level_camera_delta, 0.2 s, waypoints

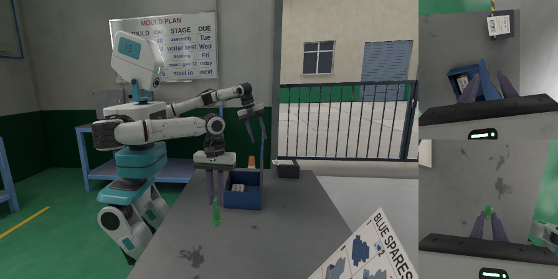R 9 385 723, 0 100 0, -96 0 30, 20. L 244 290 1185, 27 95 -12, 94 -29 -18, 52. Base. Camera 544, -1 23 97, 100 4 0

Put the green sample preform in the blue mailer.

R505499512501499498495 L500500500500500500500 B500500500
